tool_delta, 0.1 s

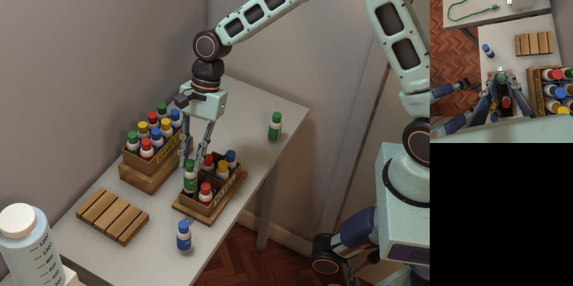R -29 987 847, -16 91 -39, -93 0 38, 22. Camera 1153, 2 74 68, 100 -3 0

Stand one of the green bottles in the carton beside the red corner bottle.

R486500529500500500495
